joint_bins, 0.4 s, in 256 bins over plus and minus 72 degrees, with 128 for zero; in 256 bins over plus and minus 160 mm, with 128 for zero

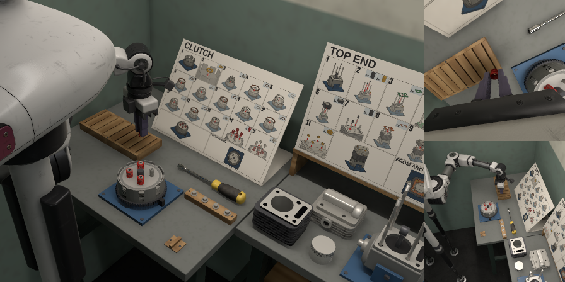R joints -67 87 90 113 -87 -91 -20, 689 85 895, 1 0 -100, -44 -90 -1, 16. Torso joints 652. Base. Camera -182 -522 1643, 74 33 -59, 45 -89 6

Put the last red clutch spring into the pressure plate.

129 132 123 156 121 125 99 0 122 128 128 128
